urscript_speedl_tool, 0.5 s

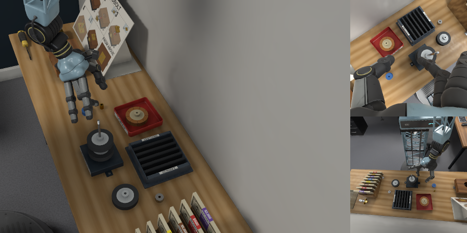R -178 910 913, 52 85 -11, -20 0 -98, 60, tips 0 -49 176, 30 125 157, 0 34 178, -30 125 157. Camera 1944, 7 74 67, 100 -9 0

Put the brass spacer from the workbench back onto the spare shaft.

speedl(in_tool([-0.110, -0.196, 0.056, 0.27, -0.03, -0.43]), a=5)
rq_move(186)
set_thumb([0.000, 0.013, 0.000])
set_index([0.000, 0.000, 0.000])
set_middle([0.000, -0.012, -0.001])
set_ring([0.000, -0.002, 0.001])
